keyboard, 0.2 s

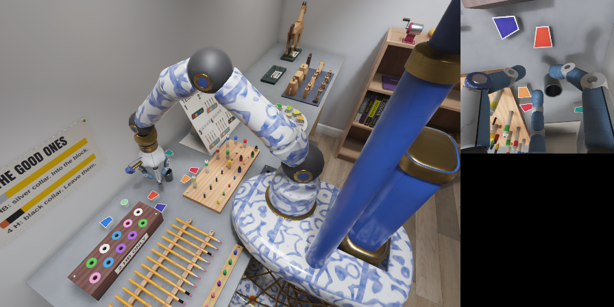R -260 716 596, 0 100 0, -40 0 91, 37, tips 0 -26 146, 23 13 146, -23 14 147. Base. Camera 822, 1 70 71, 100 -2 0

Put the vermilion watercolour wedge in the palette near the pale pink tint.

> a20 f23 s17 q2 x1
